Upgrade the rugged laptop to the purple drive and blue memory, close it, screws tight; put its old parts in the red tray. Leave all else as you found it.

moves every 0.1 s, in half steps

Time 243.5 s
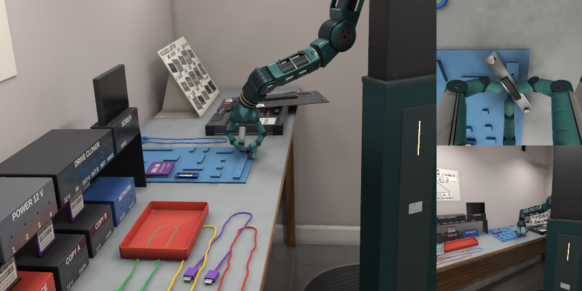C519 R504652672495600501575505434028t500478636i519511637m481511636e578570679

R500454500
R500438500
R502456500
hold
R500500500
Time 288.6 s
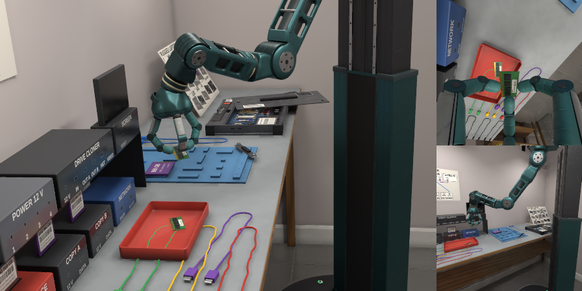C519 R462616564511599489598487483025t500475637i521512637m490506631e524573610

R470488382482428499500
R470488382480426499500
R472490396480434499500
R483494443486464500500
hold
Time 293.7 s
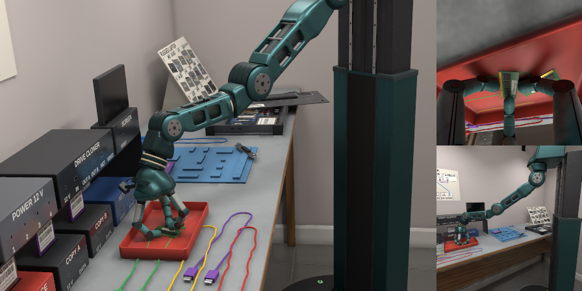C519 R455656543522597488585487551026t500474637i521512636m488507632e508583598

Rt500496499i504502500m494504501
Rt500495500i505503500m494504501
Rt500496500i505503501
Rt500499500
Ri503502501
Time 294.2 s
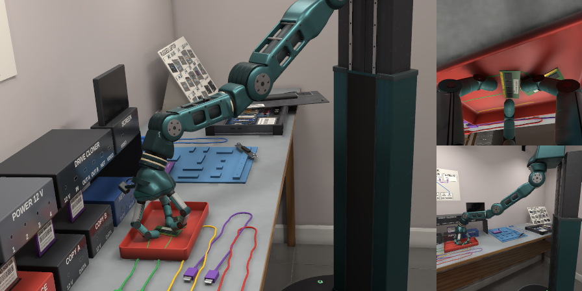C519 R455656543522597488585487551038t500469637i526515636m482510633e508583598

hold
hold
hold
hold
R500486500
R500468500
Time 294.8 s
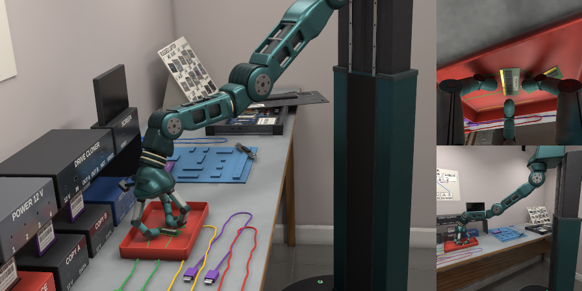C519 R455655543522597488585487551039t500469637i528516637m482511633e508584599

R500442500t500501500i498499500m497502502
R500426500t500502500i496498500m496503503
R500450500m495503503
R500482500
Rt500501500
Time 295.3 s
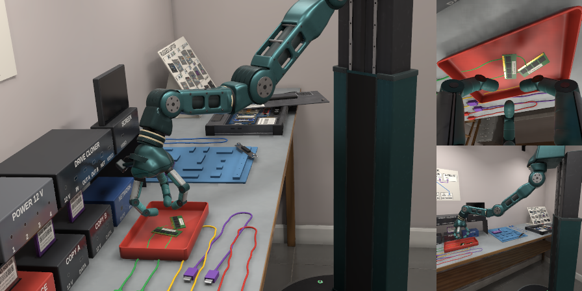C519 R455642543522597488585487550039t500471637i524514637m477513636e509586599

hold
hold
R500492500e500492500
R500480500e500478500
R500466500e500464500
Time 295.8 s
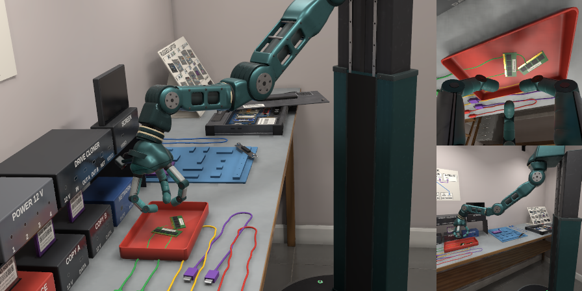C519 R454639543522597488585487551039t500472637i524514637m477514636e509583599

R500454500e500458502
R500448500e500458500
R500454500e500460500
R502460500e500462502
R502460500e500460502
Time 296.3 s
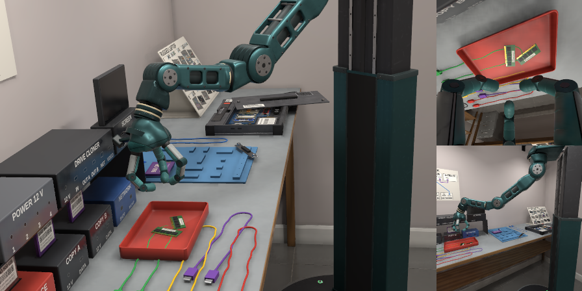C519 R455626543522597488585487551039t500472637i524514637m477514636e509572599

R500460500e500458502
R500460500e500458500
R500458500e500460502
R500460500e500460502
R500464500e500460502
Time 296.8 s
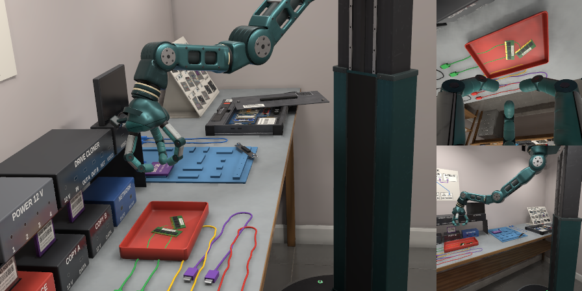C519 R455615543522597488585487551039t500472637i524514637m477514636e509561599

R500472500e500460502
R500486500e500474502
hold
hold
hold
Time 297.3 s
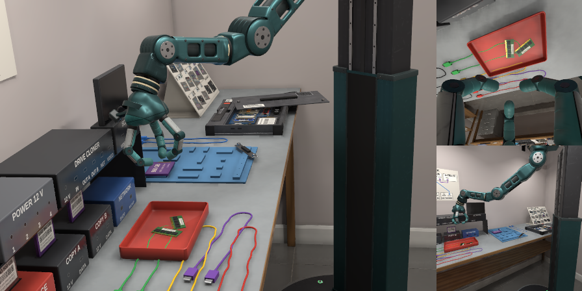C519 R455613543522597488585487551039t500472637i524514637m477514636e509555599

hold
R514502539506528501500t500497500i503502500m496502501
R528506579514558502500t500493504i508505506m491505507
R537510599518572503500t500488512i510506512m488507514
R540510607517578505500t500483514i512507513m485508514
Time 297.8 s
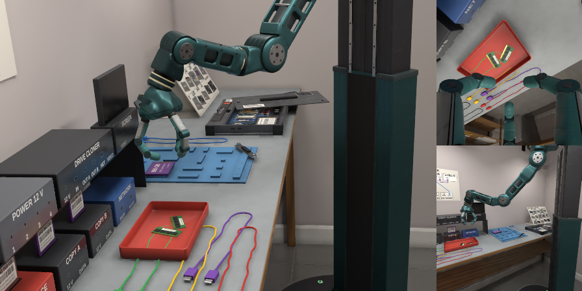C519 R459614556516598488597486517055t500465642i531518643m469518643e518567606

R541514612517580505500t500482511i516509510m485509510
R539516613516580504500t500481505i517510505m484509504
R539516615514576504500t500481501i517510502m484509501
R539516615512574504500t500481500i517510500m484509500
R539512615512572502500
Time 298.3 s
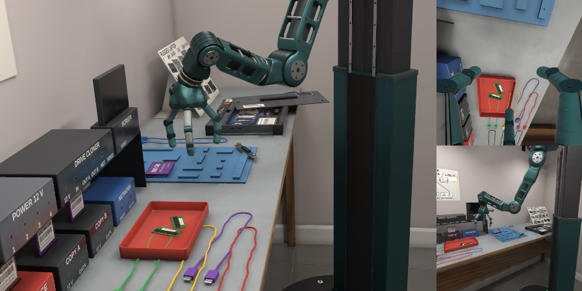C519 R470618587504600492584492446111t500435653i555532653m445532653e532580619

R539508615515570496500t500494500
R525512615510568500500i502501500
R496520615504568513500
R480522616502566516500
R476518618500560512500
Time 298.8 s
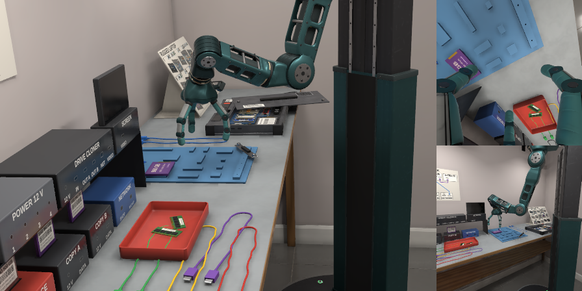C519 R472622622493600497529499404124t500430653i561535652m439535653e539585630

R482516619501554508500
R490514620501546506500
R498512619501540506500
R506512618499536506500
R516512620499534506500
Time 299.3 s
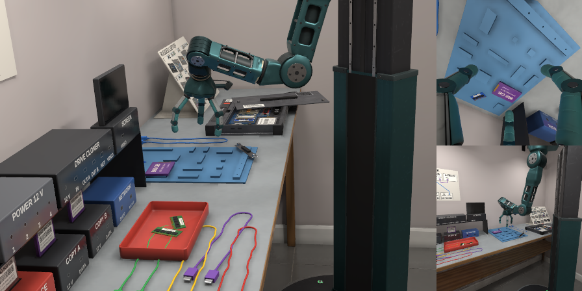C519 R470626652487599499491498400124t500430653i561535653m439535653e540586639

R524510619499532506500
R533510614499528506500
R539510611499526504500
R548510611499526504500
R554512606499524504500
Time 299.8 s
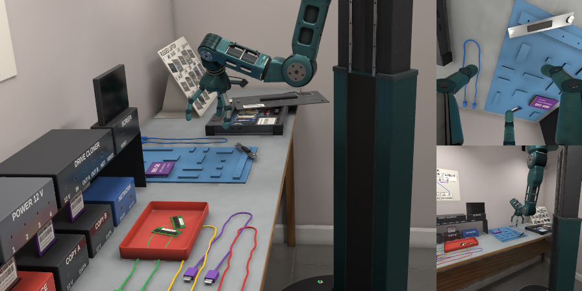C519 R481629686482598501462494407124t500430653i561535653m439535653e545587647

R563512601499522504500
R570512596499522504500
R579512593499522504500
R584512586499520504500
R589514579497518504500
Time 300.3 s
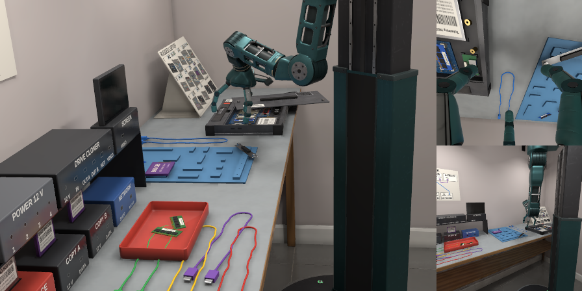C519 R502633712478597503445490417124t500430653i561535653m439535653e551588651

R594516573498516502500
R585516578500514502500
R565516593500510500500
R547518604500506500500
R536524605502504500500
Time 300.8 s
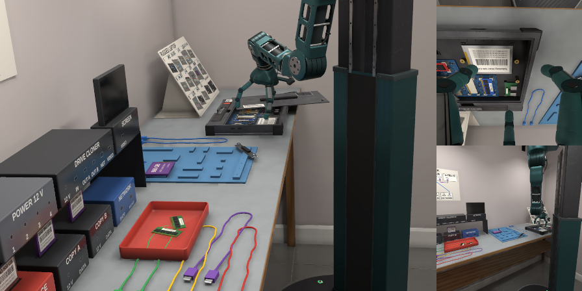C519 R521638737476597503437487423124t500430653i561535653m439535653e553586660

R524522579
R511510536
hold
hold
hold
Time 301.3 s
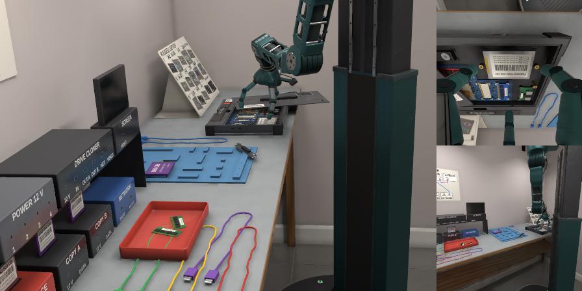C519 R523640744476597504437488424124t500430653i561535653m439535653e551584667

hold
hold
R499500504
hold
hold
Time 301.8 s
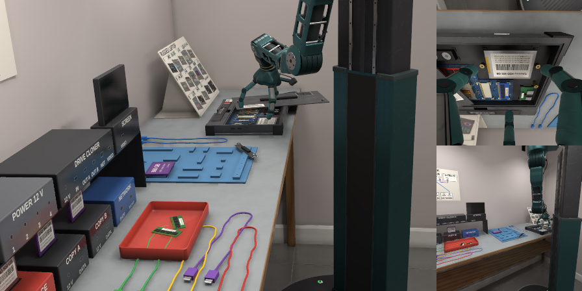C519 R523640744476597504437488423124t500430653i561535653m439535653e551584667

hold
R501520496500502500500
R503538494
R503538496
R502526498
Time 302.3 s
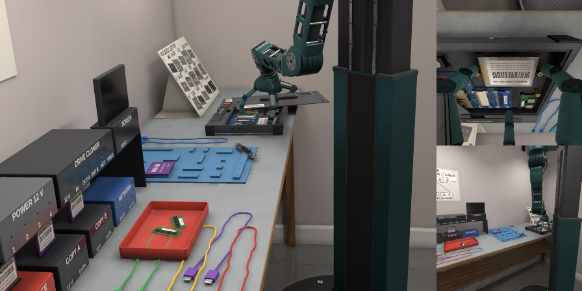C519 R524647744476597504436488424124t500430653i561535653m439535653e552584667

R502514498
hold
R500500500
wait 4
R502498498
hold
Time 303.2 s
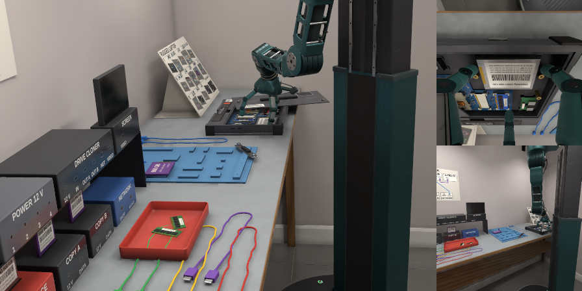C519 R524648744476597505436488424124t500430653i561535653m439535653e552584667

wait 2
Rt500507500i495497500m504497500
Rt500513500i490494500m509495500
Ri490494500m510494500
Rt500497500i490494500m510494500
Rt500496500i501500500m510494500
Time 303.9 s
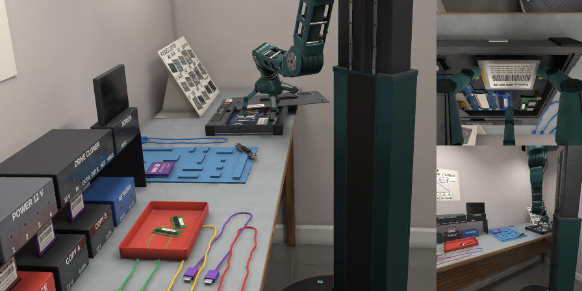C519 R524647744476597505436488424108t500435653i555532652m449529653e552584667

Rm510494500
R502500500m510494499
Rm510494494
Rm510494490
R504500499m511494485
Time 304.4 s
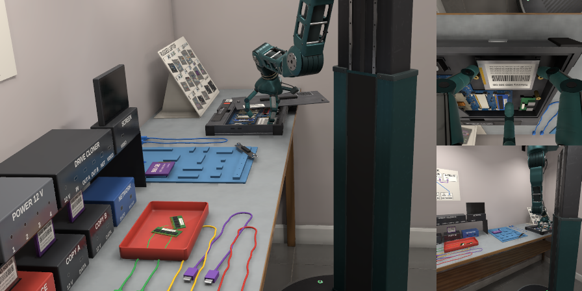C519 R524647743476597505436488424099t500431653i556532652m465520647e552584666

Rm510494489
Rm510494494
Rm509495498
Rm510494499
Rt500522499i481489499m509495494
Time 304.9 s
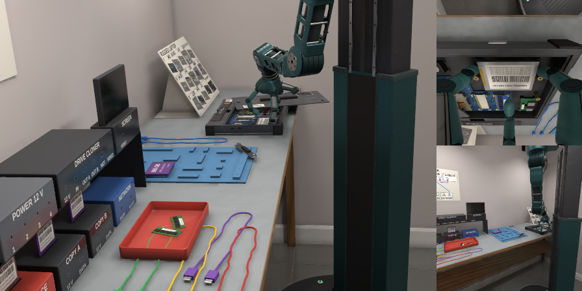C519 R525647743476597505436488424088t500431652i556532652m480512637e552584666

Rt500510500i498499500m501499500
Rt500510500i495497500m502499499
Rt500509501i492495501m502499501
R500502498t500511500m504498499
Rm504498499
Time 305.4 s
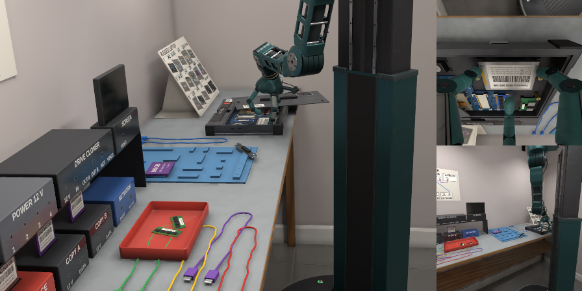C519 R525647743476597505436488424078t500437652i553531653m485508634e552584666

Ri491495500
Rt500509500i489494500m503498499
Rt500509500i488493499m504498499
Rt500511500i487492500m504498499
Rt500512500i486492500m504498499
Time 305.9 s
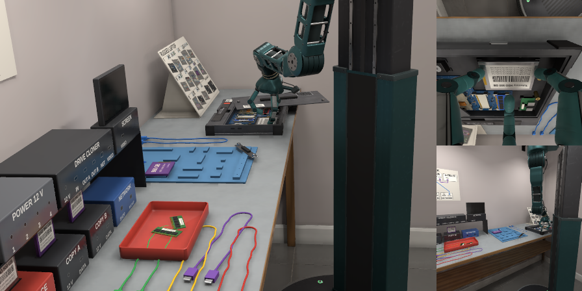C519 R525647743477597505436488424068t500443652i550529652m490506633e552584666

Rt500514499i485491499m504498498
Rt500515499i484490499m504498498
R498504498t500516499i482490498
R498502498t500517499i481489498m503499498
R498500498t500518499i480488498
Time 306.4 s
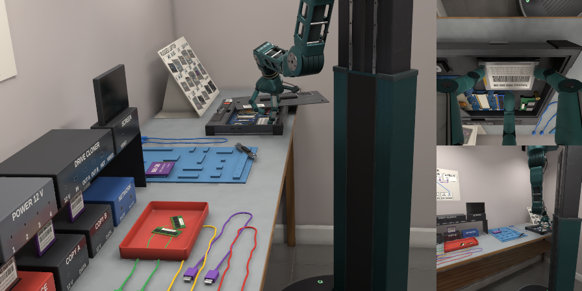C519 R525647743477597504436488424064t500443652i550529652m495503631e552584666

R498498500t500519498i479488497m502499498
R498496500t500520498i477487497m502499499
R498492500
R498486500t500522497i475486496m502499499
R498480500500502500500t500523497i474485496m502499499
R498476498t500524497i473484495m502499498
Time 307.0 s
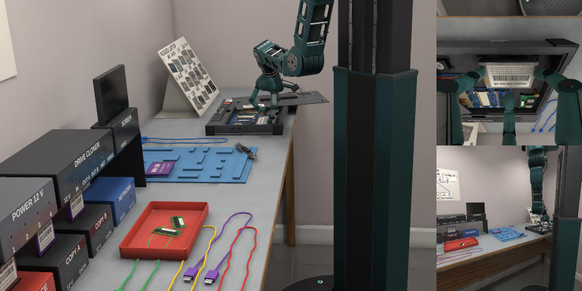C519 R525644743476597504436488424061t500443652i550529653m498501629e552584666

R498480500t500525497i471483495m502499499
Rt500526496i470483494m502499498
Ri469482494m502499499
Rt500527496i467481493m502499499
Rt500528495i466480492m502499499
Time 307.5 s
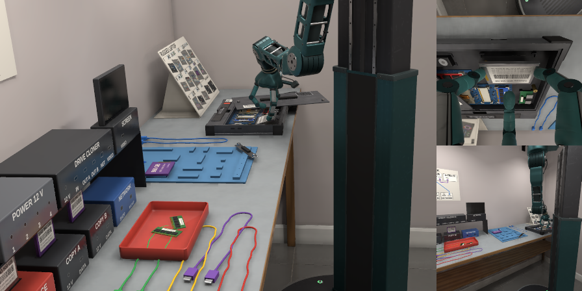C519 R525642743476597504436488424060t500444653i550529653m501500627e552584666

R502494498
R502482498t500530495i464479491m502499499e500482500
R500466500t500531494i462479490m502499498e500464500
R500454502e500456502
R500450500t500533493i460477489m502499498e500458500
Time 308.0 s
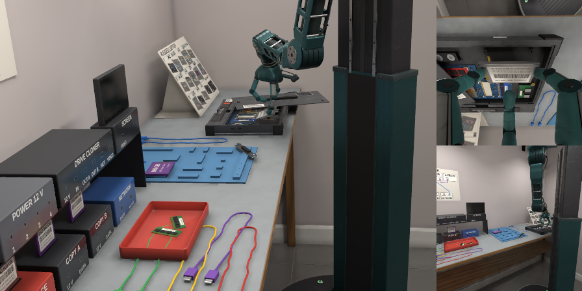C519 R525637743476597504436488424062t500444653i550529653m503498625e552578666

R500452498e500458500
R500462498t500535492i458476487e500458500
R500478500e500466500
Rt500537492i456475486m501499499
Rt500537491i455474485m502499499
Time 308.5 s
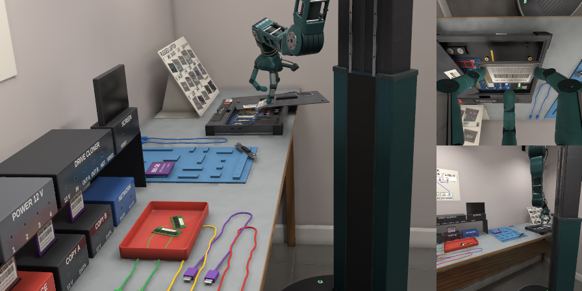C519 R525627743476597504436488424063t500444653i550529653m504497624e552569666

Rt500539490i454474484m502499498
Ri453473484
Rt500540490i452473483m501499499
R484500475500494498500
R454502430503482494500
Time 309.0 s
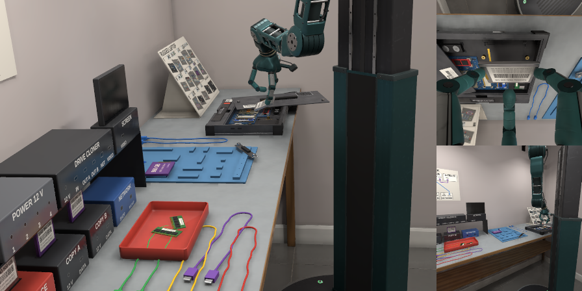C519 R523627741477597504437488423065t500443653i550529653m507496622e552570665

R435504399505474493500
R430504390505474493500t500541489i452473482
R427506396503474492500
R420506403501472492500
R415506410501472492500
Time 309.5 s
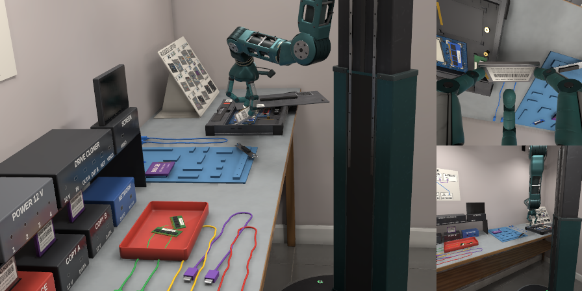C519 R502629711484599503460497409065t500443653i550529653m507496622e553573650

R413506412501474494500
R415506406501474494500
R421506399501474494500
R430506392501474494500
R439506387499474494500
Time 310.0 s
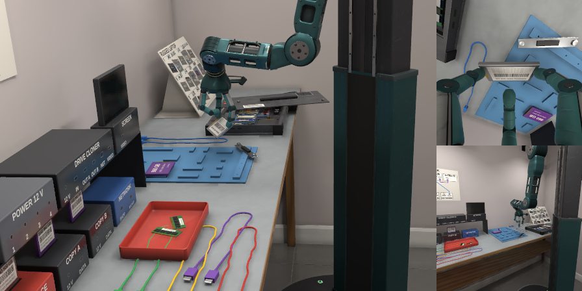C519 R482631686490599503481501402065t500443653i550529653m507496622e547572646

R447504385499474494500
R455506384499474494500
R453506383499474494500
R445506386497472491500
R434506389497472491500
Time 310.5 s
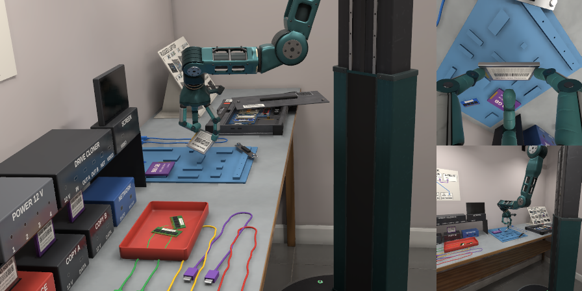C519 R467633652497600502509502400065t500443653i550529653m507496622e537570640

R430506392497474493500
R457480410497480491500
R505438440498490488500
R541430444500498486500
R559458422502500488500
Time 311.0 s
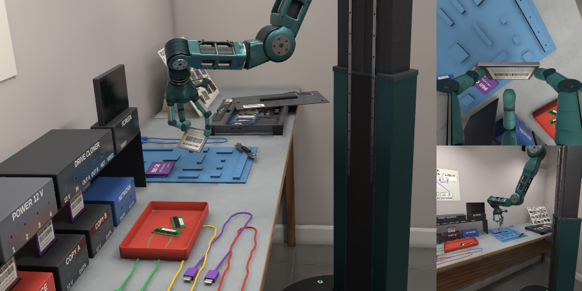C519 R465623630507600501521500402065t500443653i550529653m507496622e527566631

R548484400501502496500
R517500389498504510500
R502502385496508516500
R508494384494514511500
R504482385490520513500
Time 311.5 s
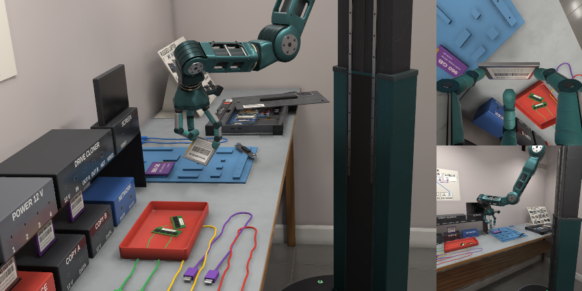C519 R469622602499600500514500401065t500443653i550529653m507496622e528564620

R485474386483524520500i451473482
R473470387476528523500
R471468386471534520500
R476468383464544513500
R482468384459552506500
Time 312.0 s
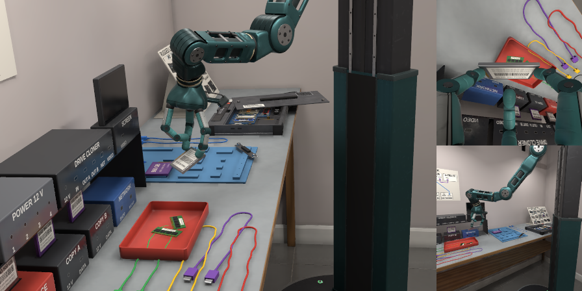C519 R463613566477595478480473406065t500443653i550529653m507496622e523556607

R494470392460560494500i451473482
R513474403463570476500i451473482
R526480421470576461500i451473482
R534484440479578452500i451473482
R537490459490578448500i451473482
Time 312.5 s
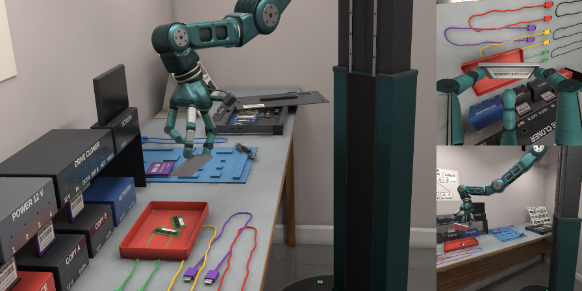C519 R469607543484594469419470450065t500443653i550529653m507496622e513543597

R540494474498578445500i451473482
R541496482504580446500i451473482
R538496488510582449500i451473482
R536496491513582453500i451473482
R534498491517584456500i451473482
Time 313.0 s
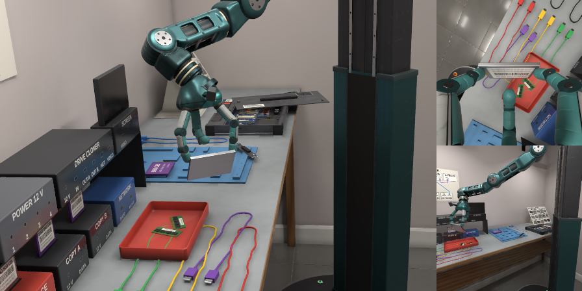C519 R480607539510597480404514524065t500443653i550529653m507496622e506533594

R530500492520584461500i451473482
R527498494524584463500i451473482
R527498494528584466500i451473482
R525500494532584466500i451473482
R524504492533584471500i451473482
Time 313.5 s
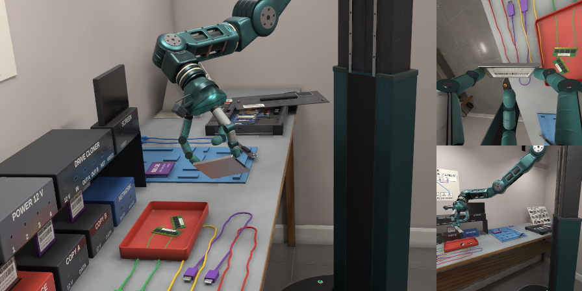C519 R487606537528595489452524584065t500443653i550529653m507496622e512544600

R522506489537584473500i451473482
R516504490527566480500i451473482
R507500495511530492500i451474482
R502500500502506498500i451474482
Ri451474482
